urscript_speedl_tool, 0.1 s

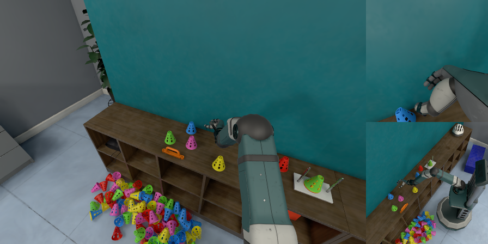R 165 664 768, -55 46 69, 78 0 62, 46, tips 15 17 124, 21 77 125, 4 78 125. Base. Camera 834, 0 65 76, 100 0 0

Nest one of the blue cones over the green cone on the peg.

speedl(in_tool([0.032, -0.010, 0.233, 0.16, 0.13, -0.08]), a=5)
rq_move(131)
set_thumb([0.000, 0.000, 0.000])
set_index([0.000, 0.000, 0.000])
set_middle([0.000, 0.000, 0.000])
set_base([0.000, 0.000, 0.00])
